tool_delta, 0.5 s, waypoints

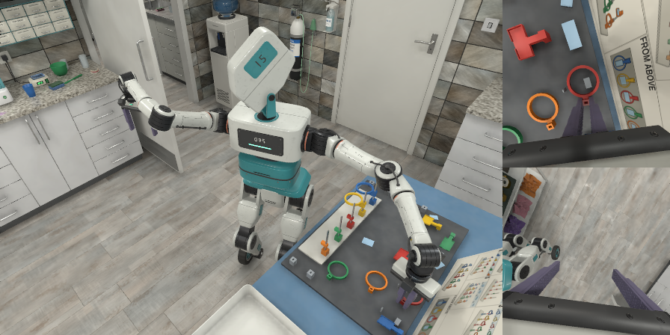R -562 845 1324, 0 100 0, -91 0 41, 128. L 453 1052 541, 1 100 0, 60 0 -80, 14. Base. Camera 1079, -3 64 77, 100 5 0

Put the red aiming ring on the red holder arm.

L499485408500500489486 B500500500
